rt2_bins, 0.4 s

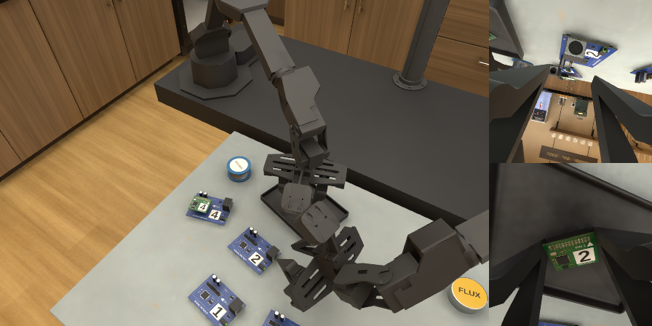R 308 -46 18, -4 0 -100, -33 94 2, 39. L 452 4 56, -15 -79 -59, 98 -19 0, 37. Camera 745 149 640, -54 -42 -73, -58 82 -4

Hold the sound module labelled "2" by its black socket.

0 139 127 156 130 121 117 144 129 126 131 127 125 132 113
